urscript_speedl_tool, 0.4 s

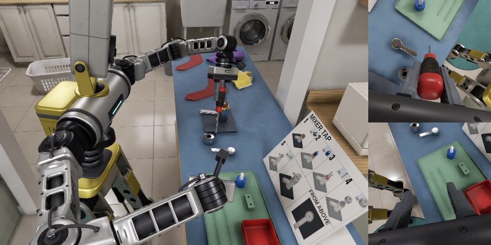R 78 606 492, 13 71 69, 98 -1 -18, 55. L 143 587 910, -8 91 -40, -89 -25 -37, 29. Base. Camera 882, 0 62 79, 100 0 0

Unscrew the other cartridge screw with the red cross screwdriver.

speedl(in_tool([0.164, -0.026, 0.147, 0.00, 0.00, 0.00]), a=5) # right
rq_move(128) # right
speedl(in_tool([0.095, 0.072, 0.086, -0.04, 0.29, 2.01]), a=5) # left
rq_move(211) # left
set_base([0.000, 0.000, 0.000])
